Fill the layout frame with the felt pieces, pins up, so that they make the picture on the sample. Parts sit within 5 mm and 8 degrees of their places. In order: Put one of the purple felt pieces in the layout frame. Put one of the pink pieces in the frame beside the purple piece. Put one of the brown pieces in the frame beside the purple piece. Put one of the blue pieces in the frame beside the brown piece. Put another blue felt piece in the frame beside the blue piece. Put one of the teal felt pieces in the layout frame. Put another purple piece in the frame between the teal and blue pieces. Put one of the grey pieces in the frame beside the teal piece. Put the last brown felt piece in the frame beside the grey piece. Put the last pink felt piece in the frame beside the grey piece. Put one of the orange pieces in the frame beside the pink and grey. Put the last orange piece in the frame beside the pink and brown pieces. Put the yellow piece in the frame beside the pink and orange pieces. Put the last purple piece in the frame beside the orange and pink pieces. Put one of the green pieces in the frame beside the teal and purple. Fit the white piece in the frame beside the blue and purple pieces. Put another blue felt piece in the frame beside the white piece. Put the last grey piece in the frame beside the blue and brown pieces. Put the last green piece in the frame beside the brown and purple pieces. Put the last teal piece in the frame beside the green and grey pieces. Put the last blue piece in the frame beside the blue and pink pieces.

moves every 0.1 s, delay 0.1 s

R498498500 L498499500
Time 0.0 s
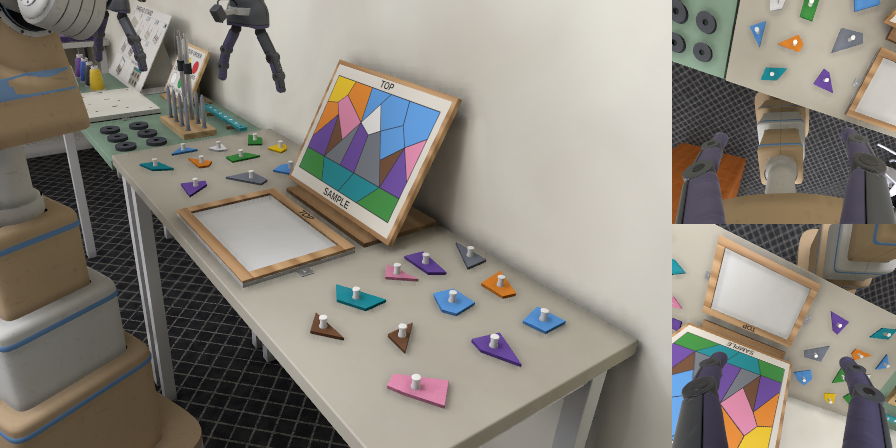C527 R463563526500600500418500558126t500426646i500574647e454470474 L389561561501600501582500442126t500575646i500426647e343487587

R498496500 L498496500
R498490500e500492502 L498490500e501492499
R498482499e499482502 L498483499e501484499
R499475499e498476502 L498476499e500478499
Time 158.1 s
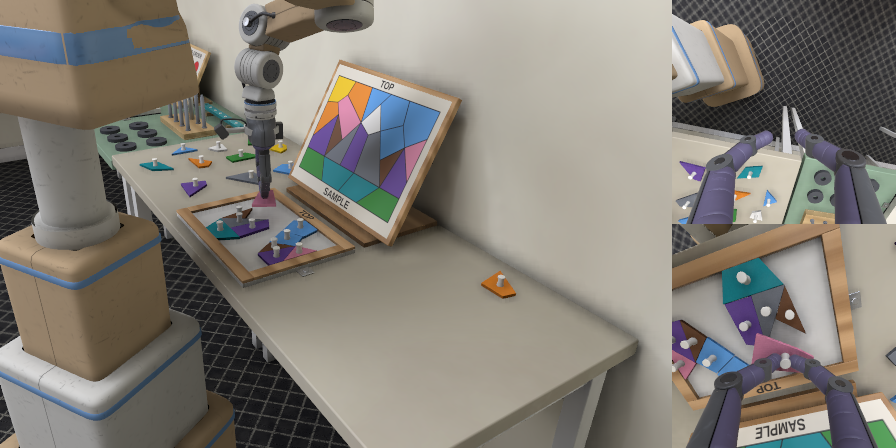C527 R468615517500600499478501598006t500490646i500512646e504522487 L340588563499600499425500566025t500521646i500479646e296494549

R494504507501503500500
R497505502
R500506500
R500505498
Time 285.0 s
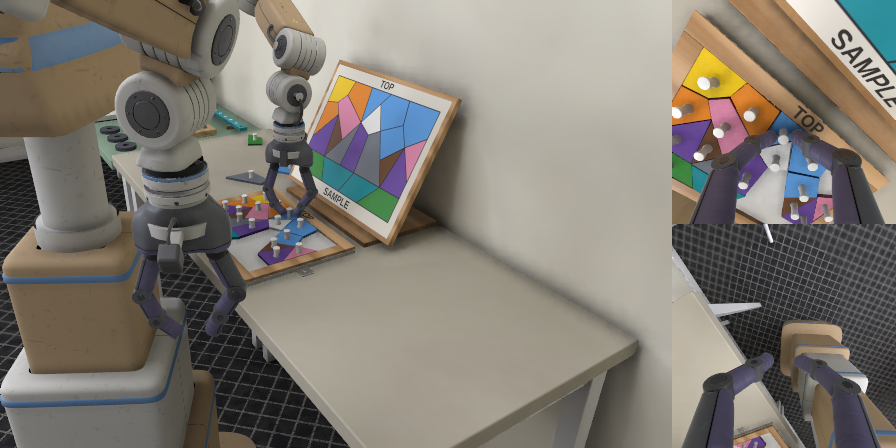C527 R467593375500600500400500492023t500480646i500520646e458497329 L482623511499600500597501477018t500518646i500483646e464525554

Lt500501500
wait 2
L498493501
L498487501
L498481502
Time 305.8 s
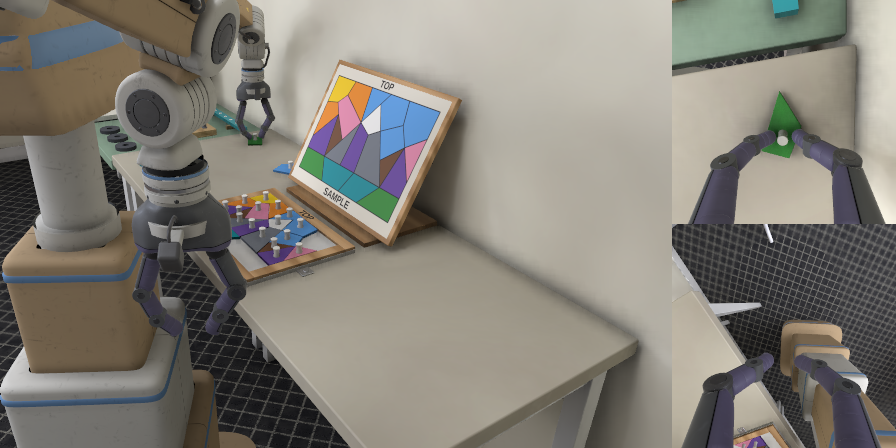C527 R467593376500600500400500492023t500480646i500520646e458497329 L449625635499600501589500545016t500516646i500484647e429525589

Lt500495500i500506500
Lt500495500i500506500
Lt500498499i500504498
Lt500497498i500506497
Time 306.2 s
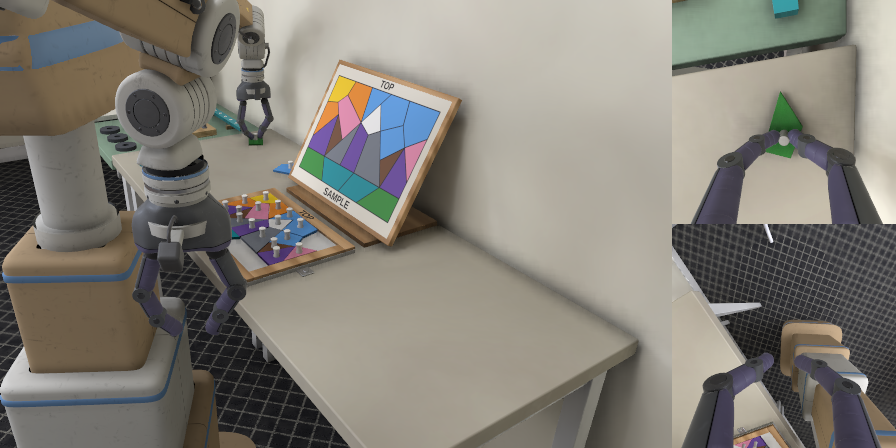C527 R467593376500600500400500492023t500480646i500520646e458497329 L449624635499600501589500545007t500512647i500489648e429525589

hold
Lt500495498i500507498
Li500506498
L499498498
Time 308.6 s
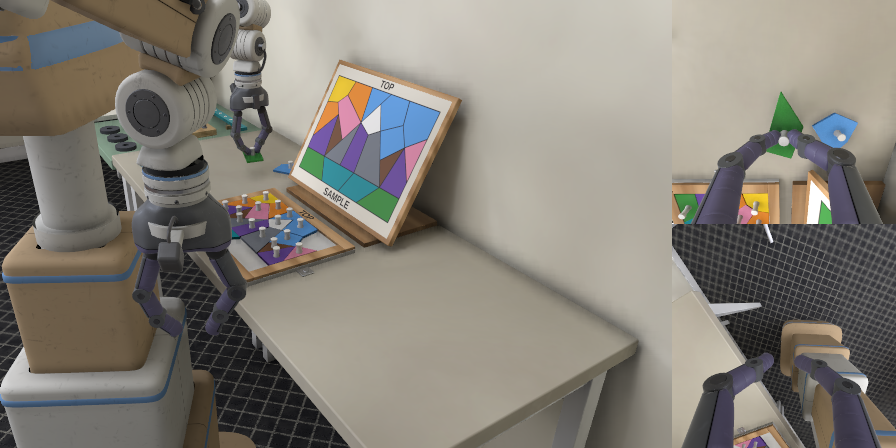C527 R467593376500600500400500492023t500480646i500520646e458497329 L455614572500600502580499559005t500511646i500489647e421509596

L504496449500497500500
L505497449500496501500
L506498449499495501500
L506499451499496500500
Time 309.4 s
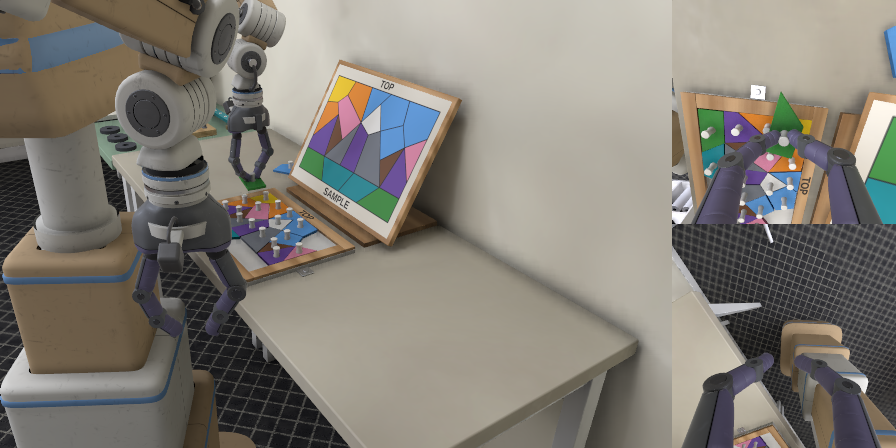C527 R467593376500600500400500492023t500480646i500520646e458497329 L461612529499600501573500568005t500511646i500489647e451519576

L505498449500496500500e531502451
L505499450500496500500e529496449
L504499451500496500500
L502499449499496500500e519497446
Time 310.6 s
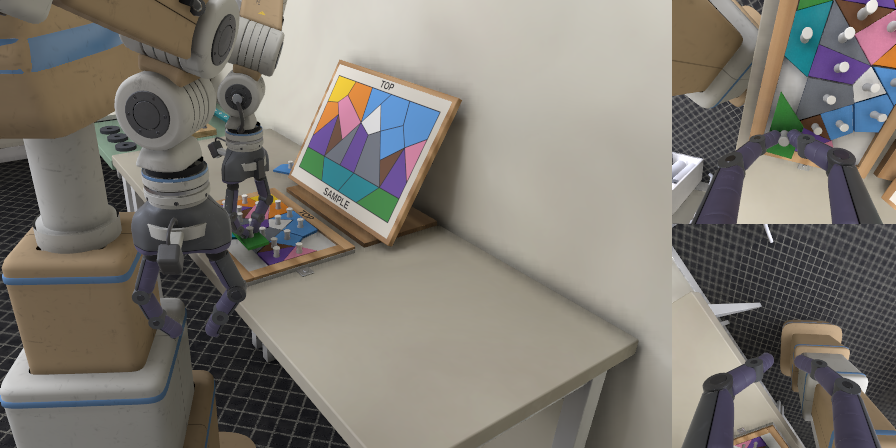C527 R467593375500600500400500492023t500480646i500520646e458497330 L468613470499600501562500579005t500511646i500489647e470522518

L499506498500499500500
L499506500e499501497
L499505501
L499503501499500499500
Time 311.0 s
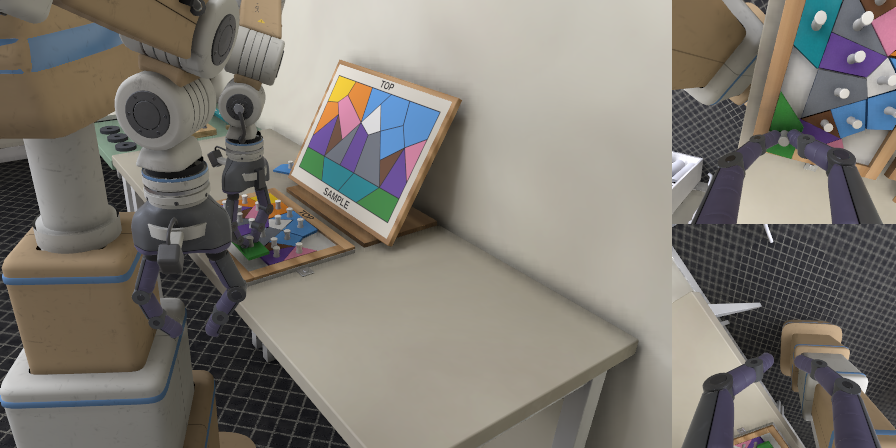C527 R467593375500600500400500492023t500480646i500520646e458497330 L468616468498600501561500579005t500511646i500489647e469524515

hold
hold
hold
hold
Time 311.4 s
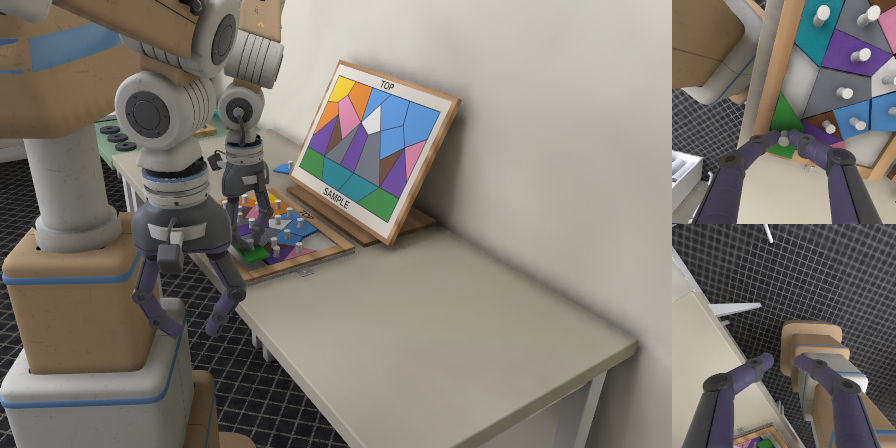C527 R467593375500600500400500492023t500480646i500520646e458497330 L468617468499600500561500579005t500511646i500489647e469524515

L498499502t500496499i500507497
L498500503
L498500503
hold
hold
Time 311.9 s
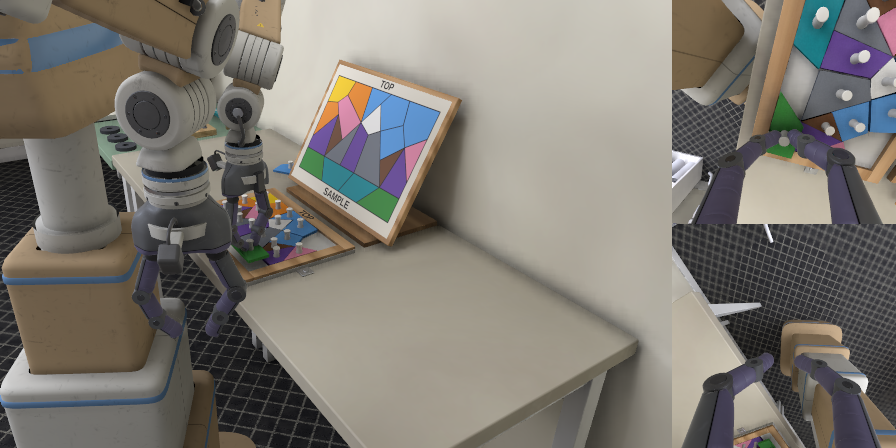C527 R467593375500600500400500492023t500480646i500520646e458497330 L468617468499600500561500579005t500511646i500490647e469524516

L499500501
L499502501
L499504501
L498505501
L498504500
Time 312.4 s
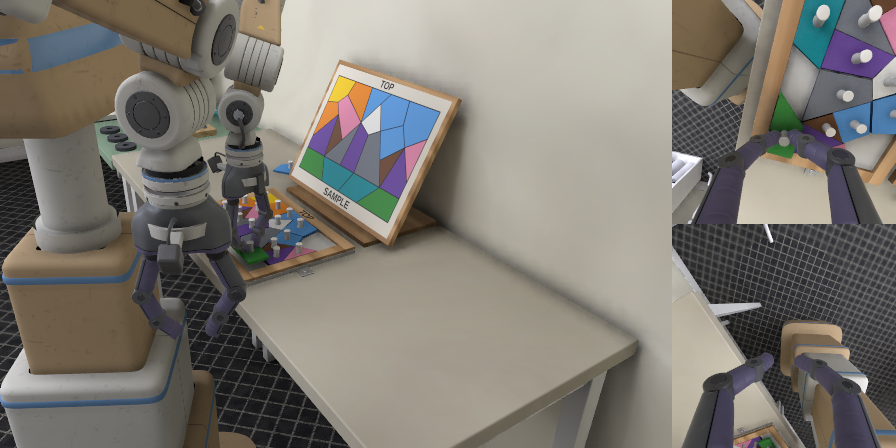C527 R467593375500600500400500492023t500480646i500520646e458497330 L468619468499600500561500579005t500511646i500490647e469525516

L499503500
L499501501
L499500501
hold
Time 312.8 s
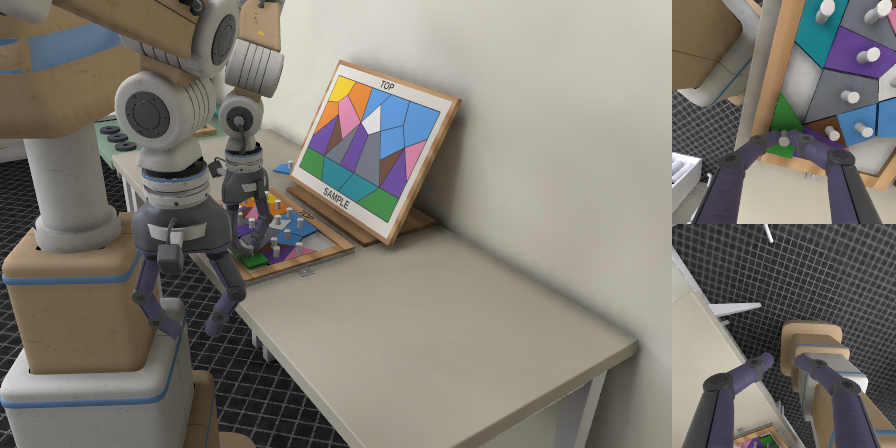C527 R467593375500600500400500492023t500480646i500520646e458497330 L468621468499600500561500579005t500511646i500490647e469526516

L499499501
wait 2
L499501501
L499503502
L498503501
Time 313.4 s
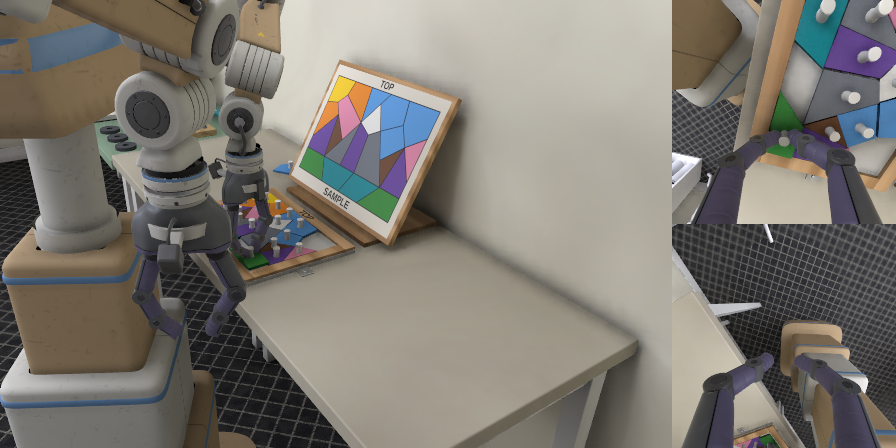C527 R467593375500600500400500492023t500480646i500520646e458497330 L468621468499600500561500579005t500511646i500490647e468527516

L499502501
L499501501
L498500501
hold
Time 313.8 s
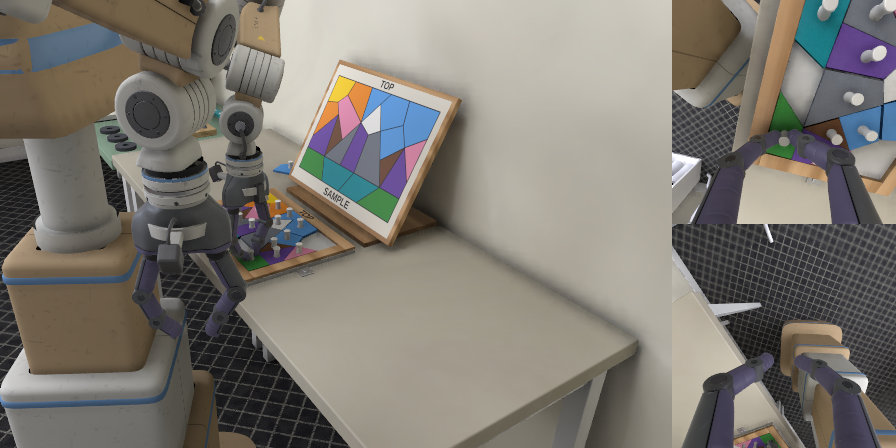C527 R467593375500600500400500492023t500480646i500520646e458497330 L468623468499600500561500579005t500511646i500490647e468527515

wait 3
L500498500
hold
L500498500
hold
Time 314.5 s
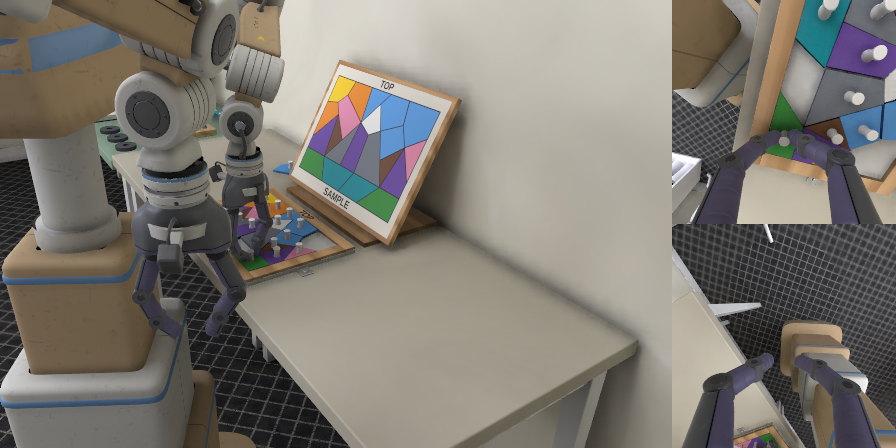C527 R467593375500600500400500492023t500480646i500520646e458497330 L468622468499600500561500579005t500512646i500490647e468527515

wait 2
Lt500498499i500503499
Lt500499500i500501500
Lt500502500i500498500
Lt500504500i500496500
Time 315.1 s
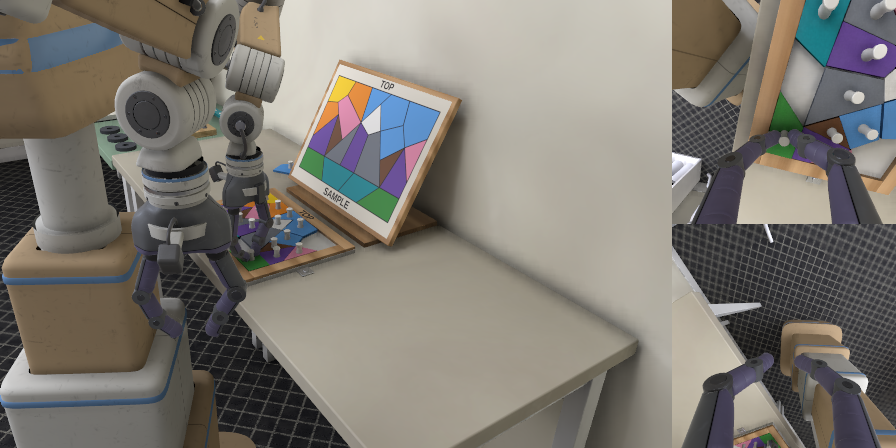C527 R467593375500600500400500492023t500480646i500520646e458497330 L468622468499600500561500579006t500512646i500489647e468527515

Lt500509499i500491499
hold
Lt500504500i500495500
hold
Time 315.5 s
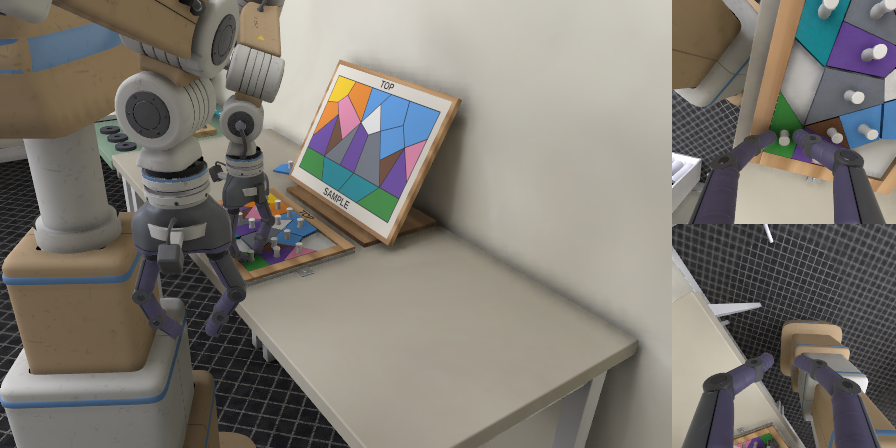C527 R467593375500600500400500492023t500480646i500520646e458497330 L468622468499600500561500579021t500520646i500482646e468527515

hold
hold
L499492500
L499486501
L498481503501500500500
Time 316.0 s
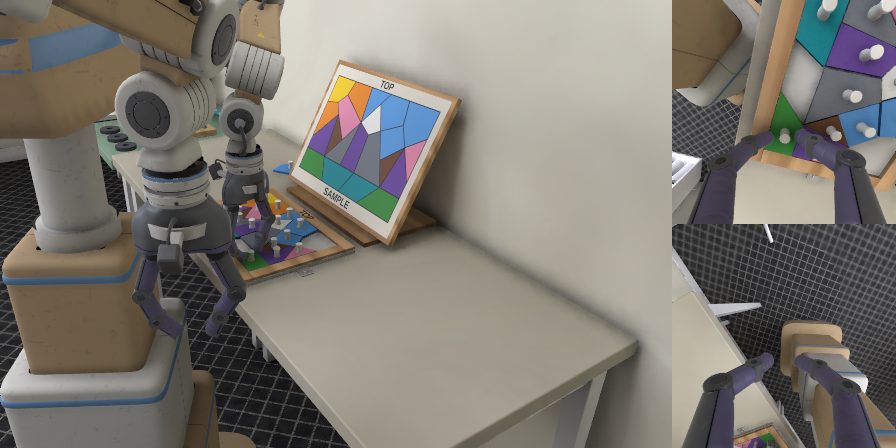C527 R467593375500600500400500492023t500480646i500520646e458497330 L468620468499600500561500579024t500520646i500480647e468527515

L495479507
L488482519500501500500e507485516
L481486533500502500500e508483526
L476490541500502500500
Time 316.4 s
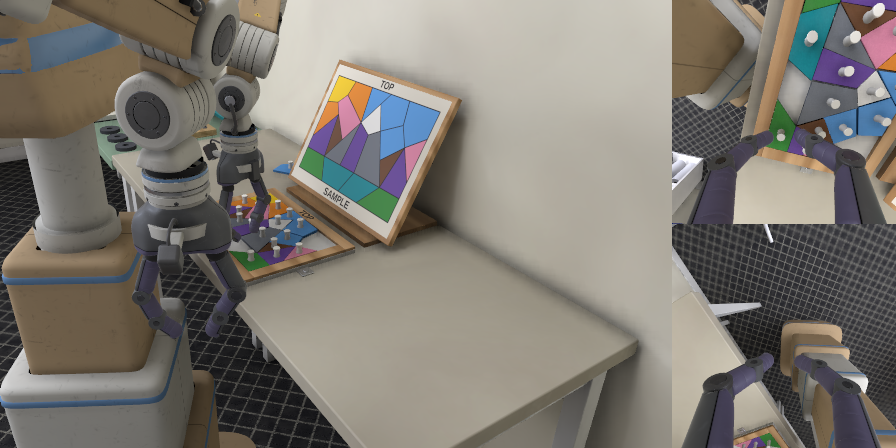C527 R467593375500600500400500492023t500480646i500520646e458497330 L464613475500600501562500578024t500520646i500480647e471520522

L474493544500502501500
L471494544500503501500
L470495544501503500500
L468497546501503500500e494500534
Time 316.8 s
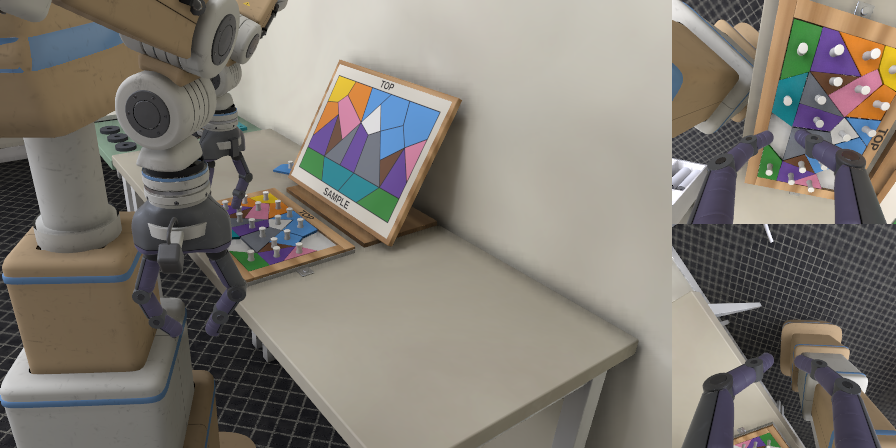C527 R467593375500600500400500492023t500480646i500520646e458497329 L454610491500600500565500576024t500520646i500480647e471519534

L468499546500503501500
L470499546500503501500
L471499545
L472499543501502500500
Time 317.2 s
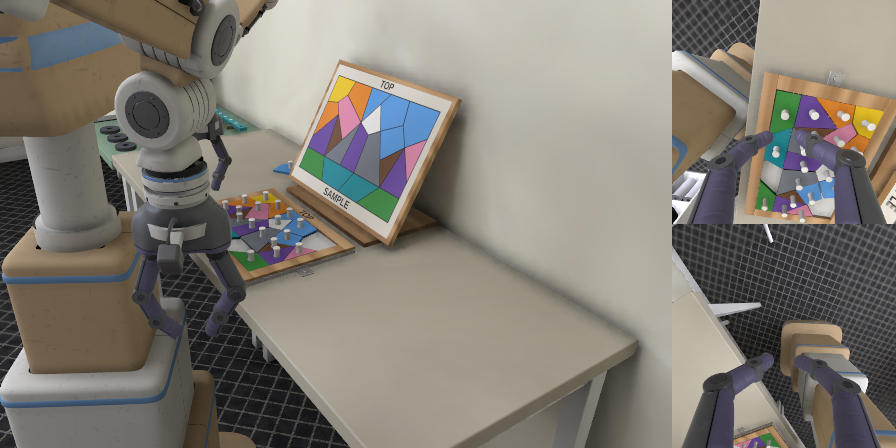C527 R467593375500600500400500492023t500480646i500520646e458497329 L441610510499600500568500573024t500520646i500480647e467520551

L471499543501503500500
L471499543500503500500
L470499544500502500500e437499568
L470500547500502500500
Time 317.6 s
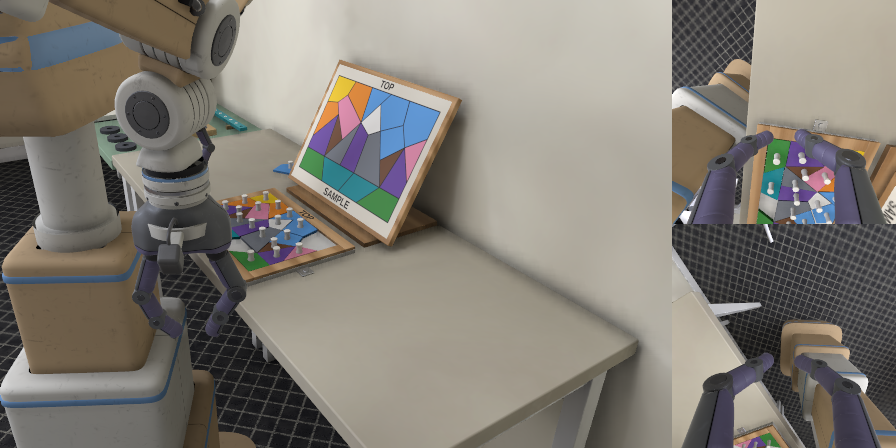C527 R467593375500600500400500492023t500480646i500520646e458497329 L429610528499600501571500571024t500520646i500480647e454522571

L471501547500503500500
L473501545500503500500
L474500545500503499500
L474499544499503499500
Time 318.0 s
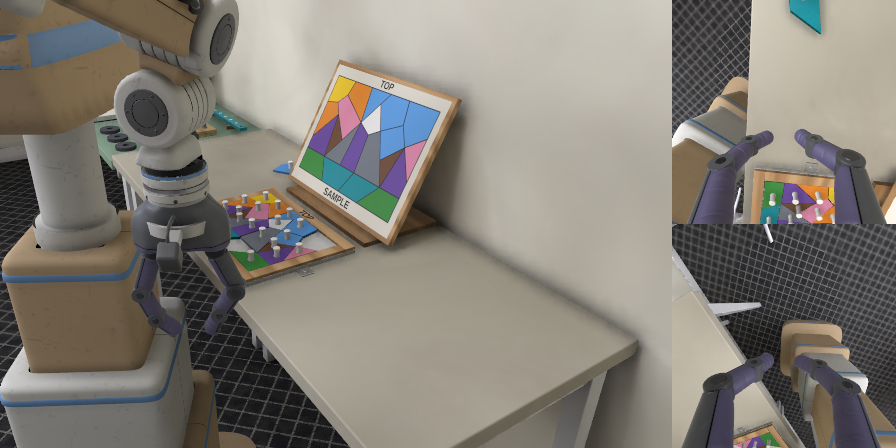C527 R467593376500600500400500492023t500480646i500520646e458497329 L416611548498600501573500568024t500520646i500480647e417514596

L474499543499503499500
L474499543500503499500
L475500543500503499500
L476501542500503499500
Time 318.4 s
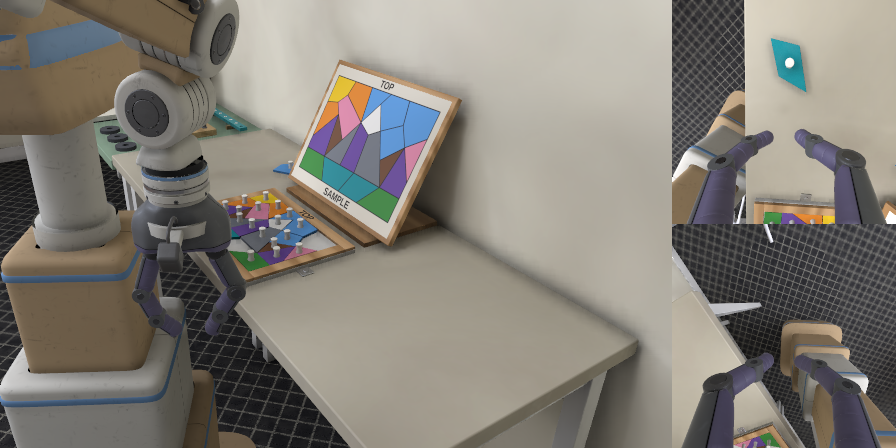C527 R467593376500600500400500492023t500480646i500520646e458497330 L405611566499600501576500565024t500520646i500480647e391498598

L478502538
L481505529500502499500
L485508519
L491511510
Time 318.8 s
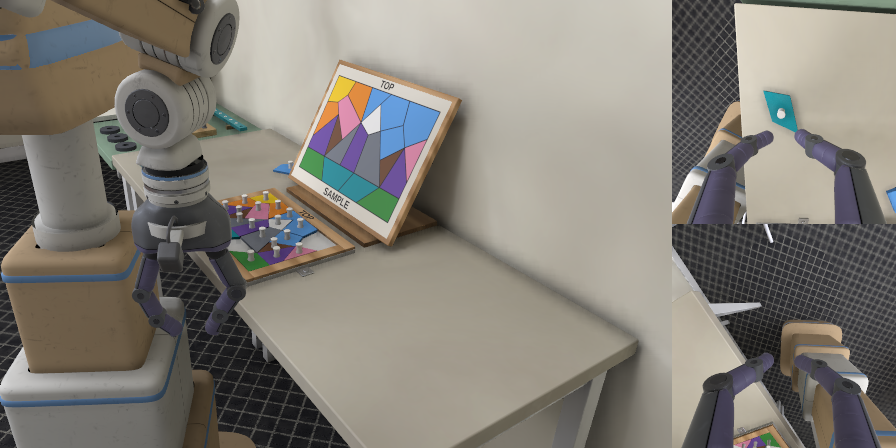C527 R467593376500600500400500492023t500480646i500520646e458497330 L396613581500600501578500563024t500520646i500480647e383491596

L496512504
L499511500
L498508499
L497506499
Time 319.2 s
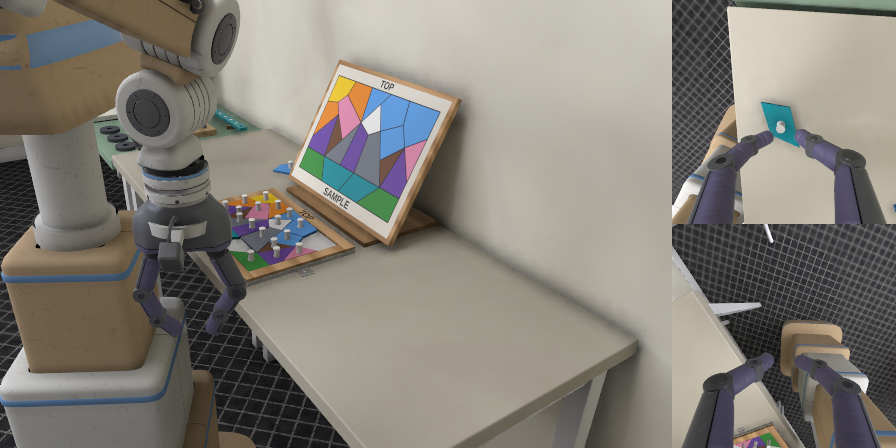C527 R467593376500600500400500492023t500480646i500520646e458497330 L395618583500600501578500562024t500520646i500480647e386495597

L498504499
L498501499
hold
hold
hold
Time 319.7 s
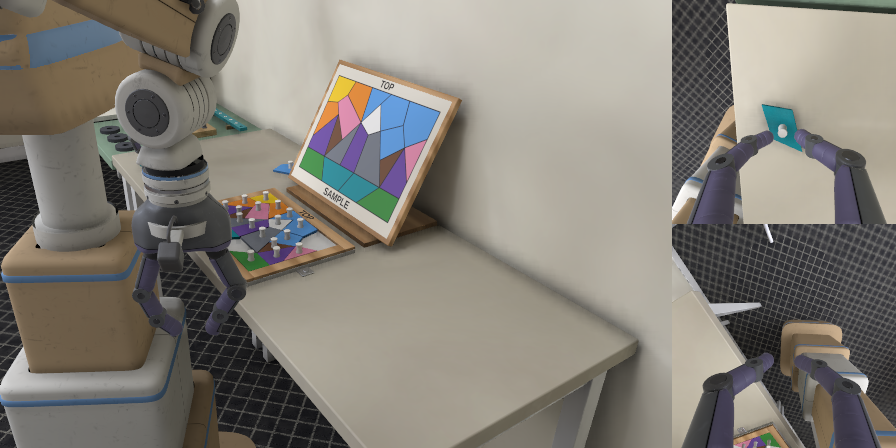C527 R467593376500600500400500492023t500480646i500520646e458497330 L395620583500600501578499563024t500520646i500480647e388497598

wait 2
L500499498
hold
L500499498
hold
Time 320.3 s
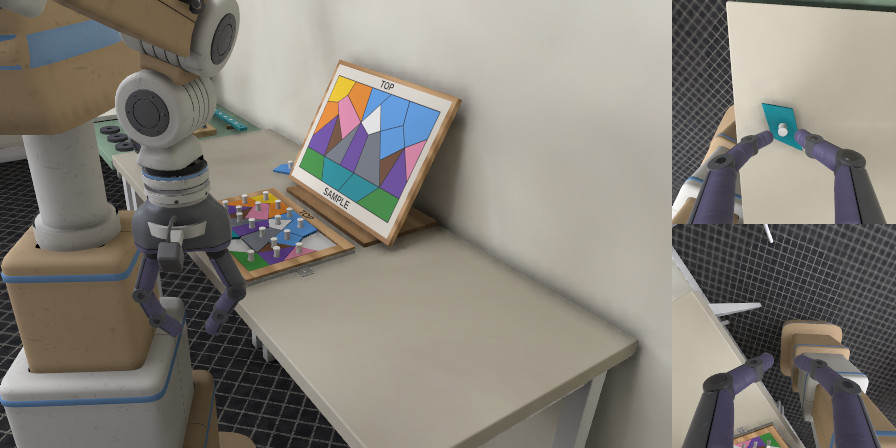C527 R467593376500600500400500492023t500480646i500520646e458497330 L395620582500600501578499563024t500520646i500480647e388497598

hold
L499501500
L498504501
L498506501
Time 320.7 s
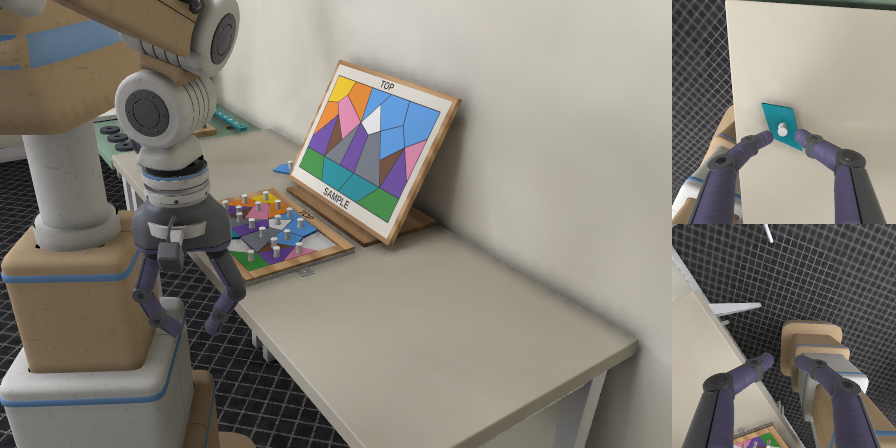C527 R467593376500600500400500492023t500480646i500520646e458497330 L395620582500600501578499563024t500520646i500480647e388497598

L499506500
L499505500
L499504499
L499503499
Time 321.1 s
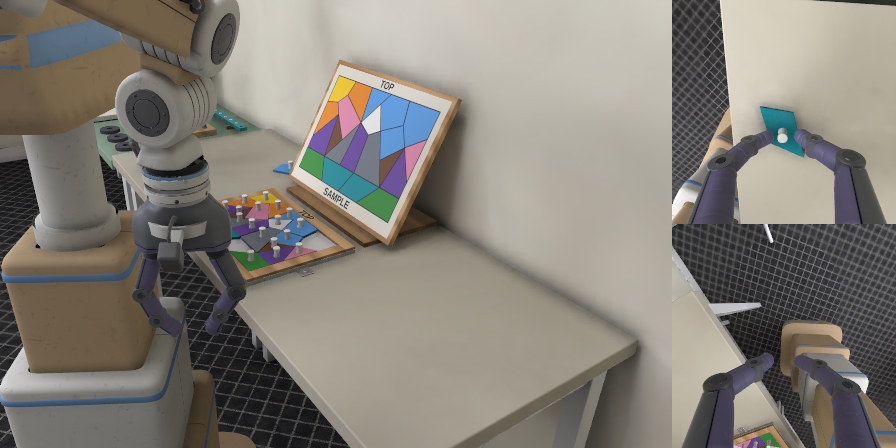C527 R467593376500600500400500492023t500480646i500520646e458497330 L395623583500600501578500563024t500520646i500480647e391500598

hold
hold
L499499499
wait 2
Lt500495500i500505500
hold
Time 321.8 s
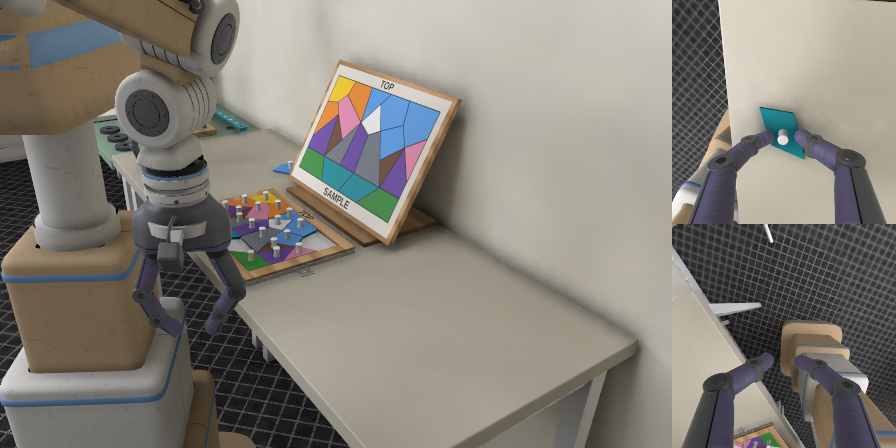C527 R467593376500600500400500492023t500480646i500520646e458497330 L395624582500600501578499563023t500520646i500480647e392501599

Lt500495500i500505500
Lt500495500i500505500
Lt500495500i500505500
Lt500495500i500505500
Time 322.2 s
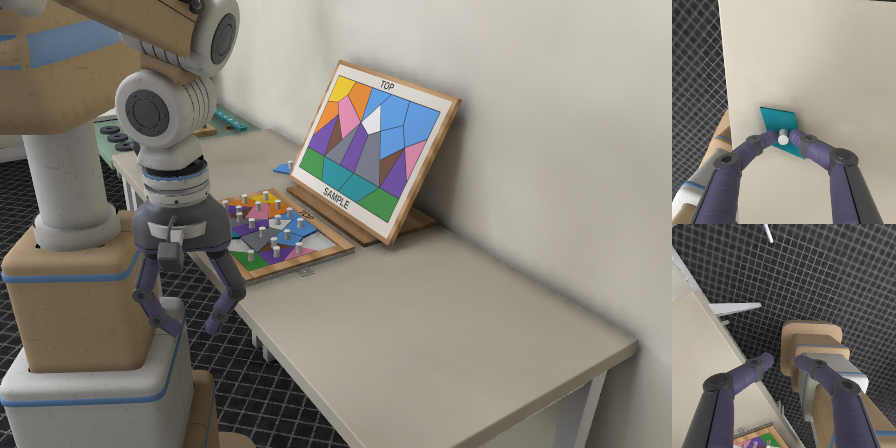C527 R467593376500600500400500492023t500480646i500520646e458497330 L395624582500600501578499563010t500513646i500486647e392501599

Lt500498499i500503499
Lt500497498i500506497
hold
Lt500495499i500506498
